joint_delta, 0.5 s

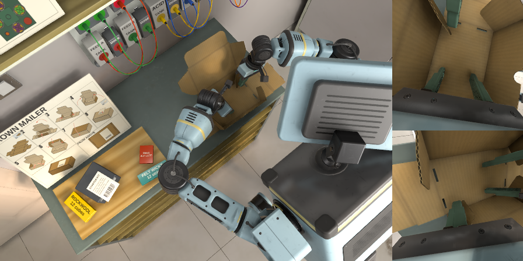R joints 111 31 -73 89 90 -84 58, 567 -90 39, 1 34 -94, 2 94 34, 0. L joints 125 27 -98 93 -76 59 -29, 535 20 18, -1 -44 -90, -100 2 0, 59. Torso joints 323. Base. Camera 218 366 1165, 26 -15 -95, -61 -79 -4

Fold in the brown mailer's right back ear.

R499586516605500470523500 L493496494495494496498501
